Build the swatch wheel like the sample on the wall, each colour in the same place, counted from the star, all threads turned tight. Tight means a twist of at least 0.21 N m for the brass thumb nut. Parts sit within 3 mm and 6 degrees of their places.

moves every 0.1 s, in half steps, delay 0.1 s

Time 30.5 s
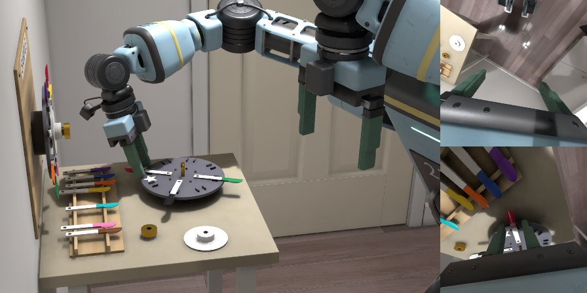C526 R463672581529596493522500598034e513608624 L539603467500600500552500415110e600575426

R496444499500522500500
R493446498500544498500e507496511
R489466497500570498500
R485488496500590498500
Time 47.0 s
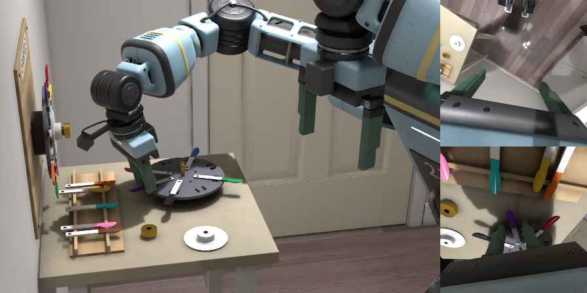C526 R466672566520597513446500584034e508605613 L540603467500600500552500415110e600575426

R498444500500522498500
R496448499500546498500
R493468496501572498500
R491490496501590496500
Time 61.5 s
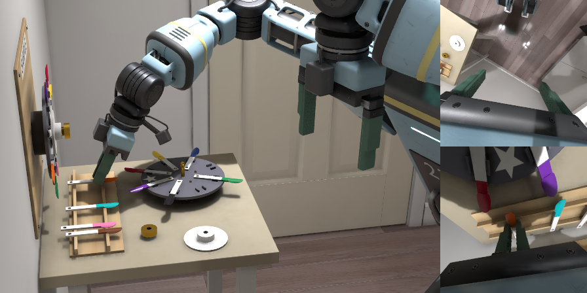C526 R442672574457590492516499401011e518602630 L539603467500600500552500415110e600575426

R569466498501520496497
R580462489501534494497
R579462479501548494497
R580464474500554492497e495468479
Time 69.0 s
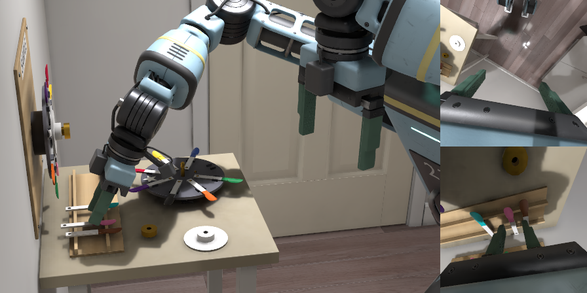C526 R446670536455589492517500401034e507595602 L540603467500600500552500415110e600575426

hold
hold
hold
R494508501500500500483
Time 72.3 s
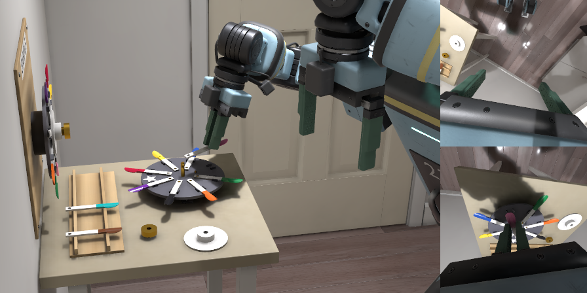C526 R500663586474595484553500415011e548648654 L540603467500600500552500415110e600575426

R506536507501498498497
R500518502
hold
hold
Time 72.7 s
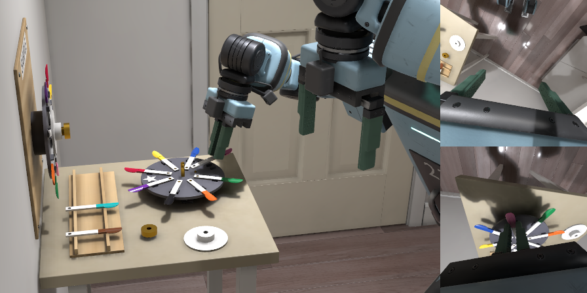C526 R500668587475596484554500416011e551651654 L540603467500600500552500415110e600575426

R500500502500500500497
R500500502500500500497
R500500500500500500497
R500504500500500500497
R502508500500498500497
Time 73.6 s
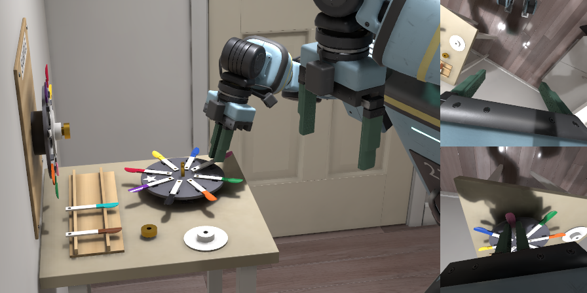C526 R500670587476596484555500416011e552652654 L540603467500600500552500415110e600575426

R502508501
R502508501
R502510501
R502510501
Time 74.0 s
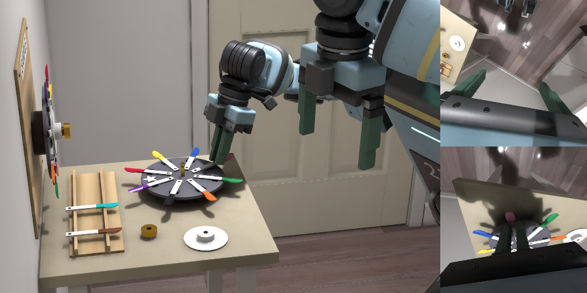C526 R501672587476596483555499416011e554654654 L540603467500600500552500415110e600575426

R502506501
R502502501502500500523
hold
hold
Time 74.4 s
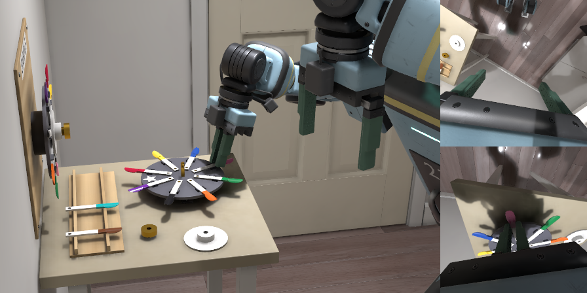C526 R501673588476596484555500416017e554654654 L539603467500600500552500415110e600575426

hold
hold
hold
R500480500
R500460500e485474506
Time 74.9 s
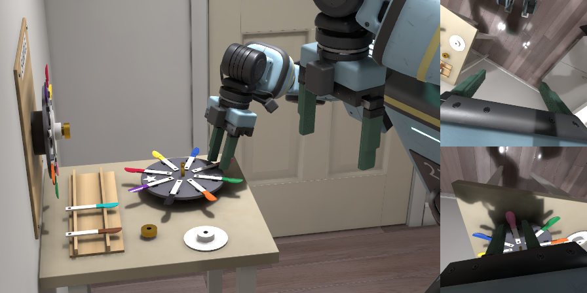C526 R501673588476596484555500416034e553653654 L539603467500600500552500415110e600575426

R499446496e478454510
R497442486500500498527e466442506
R493456454503502495500
R491474420506502490500
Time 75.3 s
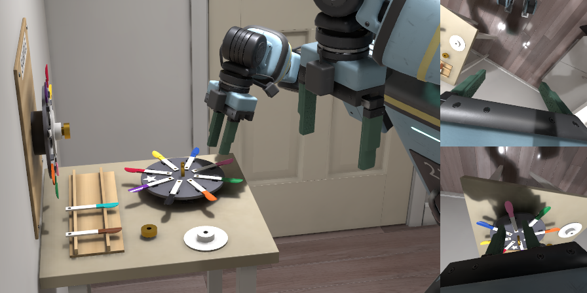C526 R501661586477596484554499416048e545640654 L540603467500600500552500415110e600575426

R491490403507502488500
R491498401507502488500
R492502397507502488500e421360418
R490504389507502486500e420382392
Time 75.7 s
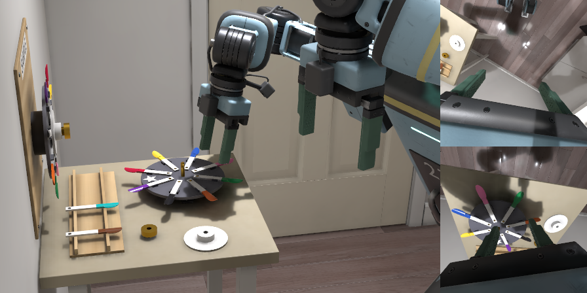C526 R499659566484598491552501415061e527608642 L539603467500600500552500415110e600575427

R491506385506502484500e429402377
R489502385505502486500e442420370
R492510391505502486500e451448372
R492522399505502488500e457476381
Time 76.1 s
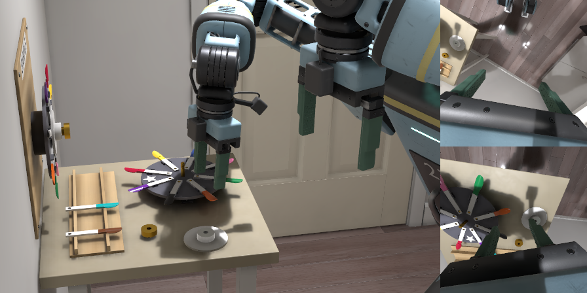C526 R497659542495600497551500414061e513590614 L539603467500600500552500415110e600575426

R494536432504502491500
R496544466
R500536492
R500518500
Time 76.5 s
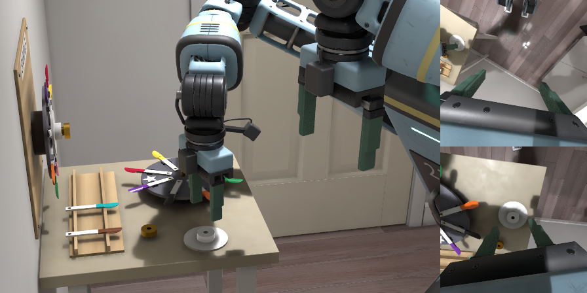C526 R496667530500600500549500413061e509591602 L539603466500600500552500415110e600575426

R500506500
hold
hold
hold
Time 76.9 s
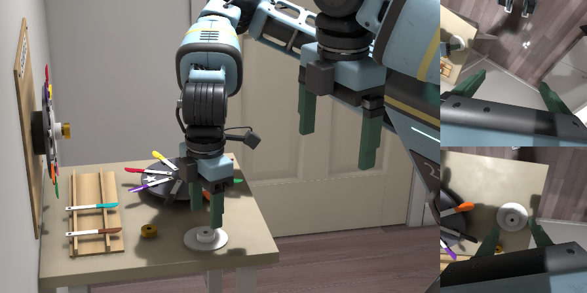C526 R496668530500600500550500413061e508591602 L539603467500600500552500415110e600575426

R499514502500500500483
R497530505
R499540504
R499538504
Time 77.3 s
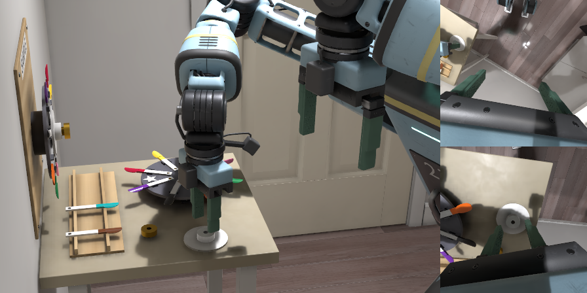C526 R495672530500600500549500413044e508592602 L540603467500600500552500415110e600575426

R500532502
R500520500
R500512500
R500506500
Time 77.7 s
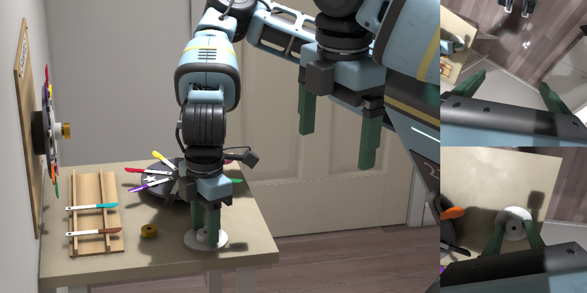C526 R495678531500600500550500413044e507595601 L539603467500600500552500415110e600575426

hold
hold
R500500500500500500480
hold
hold
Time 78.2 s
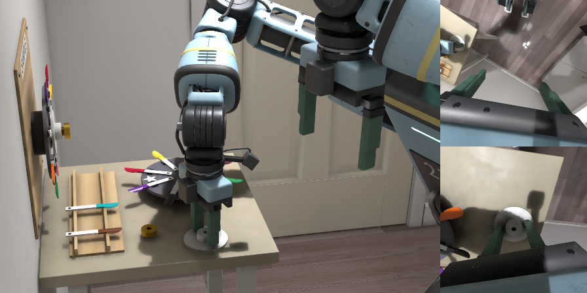C526 R495679531500600500550500413040e507595601 L540603467500600500552500415110e600575426

hold
hold
R500496500500500500492
R500492500
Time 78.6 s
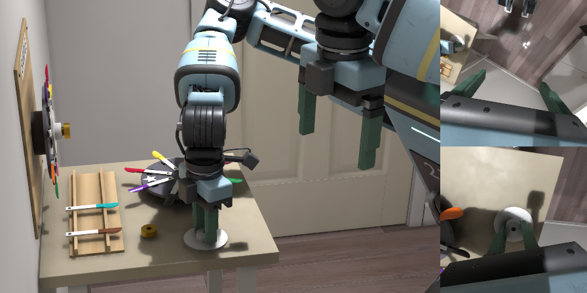C526 R495679531500600500550500413030e507595601 L539603467500600500552500415110e600575426

R500476500500500500504
R500458500
R500440500
R499428504
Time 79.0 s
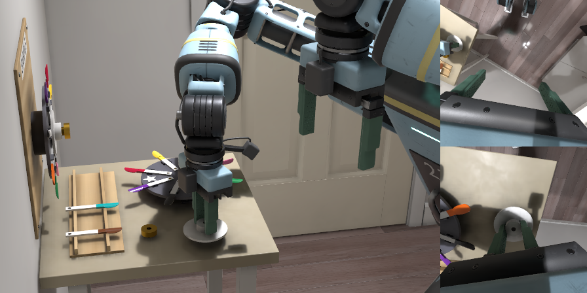C526 R495670531500600500550500413029e508592602 L539603467500600500552500415110e600575426

R491430529
R483444558e521500563
R477468586e524520583
R473490603e528536590
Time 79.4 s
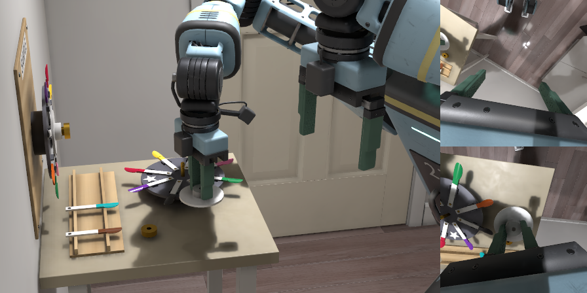C526 R492659542500600499550500413029e513591615 L540603467500600500552500415110e600575426

R471500612
R469500612
R471500610502500501500
R473502603
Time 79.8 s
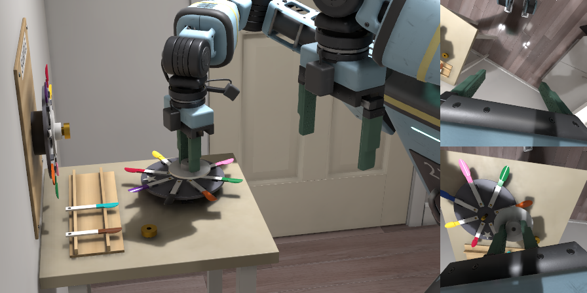C526 R487659563500600499550499413029e519599630 L539603467500600500552500415110e600575426

R481514575
R488524544
R494520518
R497510505
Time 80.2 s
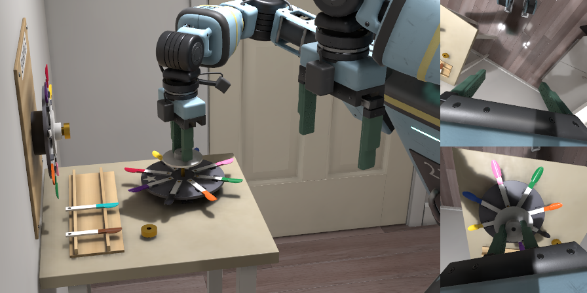C526 R484662576500600500550500413029e525608640 L539603467500600500552500415110e600575426

hold
hold
R500500500
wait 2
R502502501
R502504501
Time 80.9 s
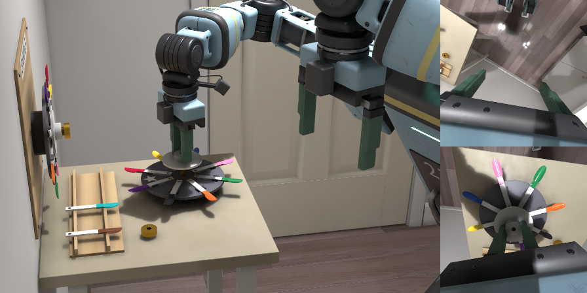C526 R484663576500600500550500413029e525608641 L539603467500600500552500415110e600575426

R500508502
R500510502
R500510500
R500508500
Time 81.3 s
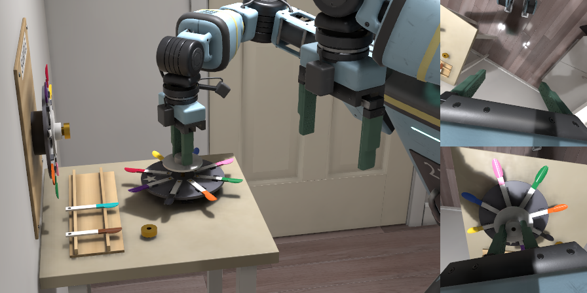C526 R484665577500600500550500413029e526609641 L539603467500600500552500415110e600575426

hold
R500502500
hold
hold
R500506500
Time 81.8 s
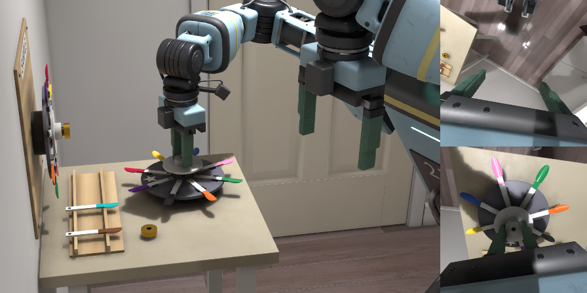C526 R484665577500600500550500413029e526609641 L539603467500600500552500415110e600575426

R500514500
R500520500
R500520500
R500516500
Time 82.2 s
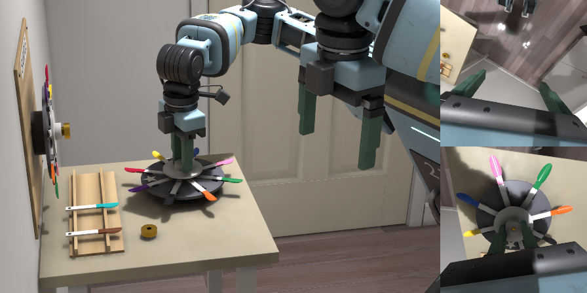C526 R484669577500600500550500413029e525610641 L539603467500600500552500415110e600575426

R502512500
hold
R500504500500500500517
hold
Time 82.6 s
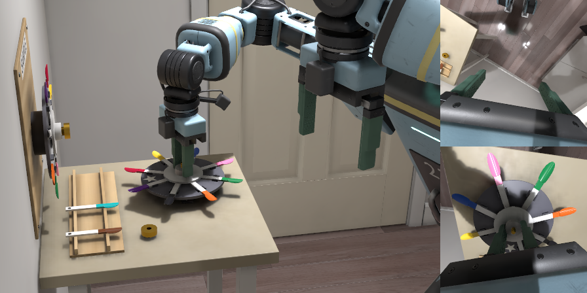C526 R484671577500600500550500413031e525610641 L539603467500600500552500415110e600575426

hold
hold
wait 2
R500482500
R500464498500498500514
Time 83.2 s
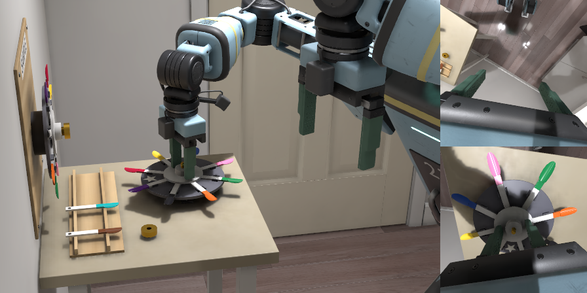C526 R484671577500600500550500413046e525610641 L539603467500600500552500415110e600575426

R494456485500482500500
R489460470500462500500
R485476454500442500500e472468459
R483492445500430500500
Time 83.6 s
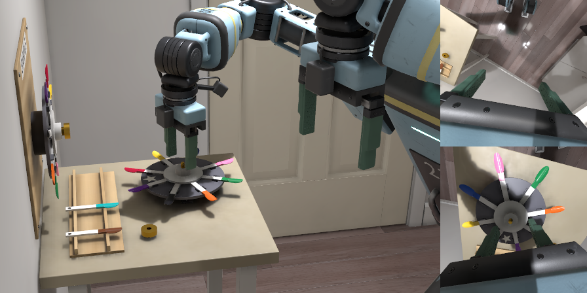C526 R482662573500600500566500425060e522604636 L540603467500600500552500415110e600575426

R480502441500424500500
R479502439500422500500
R480502441500422500500
R479500439500422500500
